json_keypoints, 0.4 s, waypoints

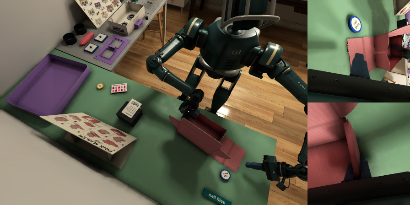R 475 -17 806, 44 -5 -90, -13 -99 -1, 9. L 531 381 844, 21 -73 -65, -41 -67 62, 0. Base. Camera 849 40 1720, -38 -28 -88, -53 85 -4
{"right": {"points": [422.6, -11.6, 913.6, 476.8, -2.9, 805.9, 473.0, -32.0, 805.7]}, "left": {"points": [506.2, 468.7, 922.4, 527.3, 374.4, 850.6, 535.5, 387.8, 838.2]}, "base": [0.0, 0.0, 0.000]}

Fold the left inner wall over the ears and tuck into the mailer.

{"right": {"points": [421.1, -17.9, 910.5, 477.7, -4.9, 804.6, 474.0, -32.5, 802.8]}, "left": {"points": [503.1, 471.3, 903.1, 524.5, 377.3, 831.0, 532.6, 390.7, 818.6]}, "base": [0.1, 0.3, 0.000]}
